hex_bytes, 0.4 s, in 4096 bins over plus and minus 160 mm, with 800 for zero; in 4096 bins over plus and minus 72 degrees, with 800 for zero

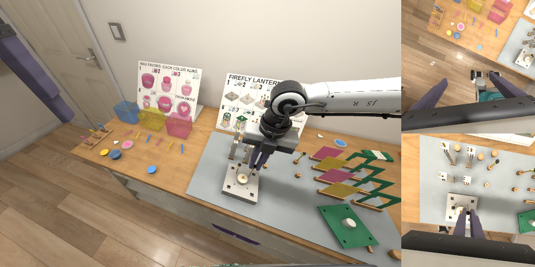R 189 410 246, 2 100 -2, 94 -3 -34, 11. L -300 139 169, 0 100 0, 98 0 22, 128. Base. Camera 542, 0 72 70, 100 0 0

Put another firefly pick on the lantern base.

8067FB86E800800800F0D800800800800800800000800800800
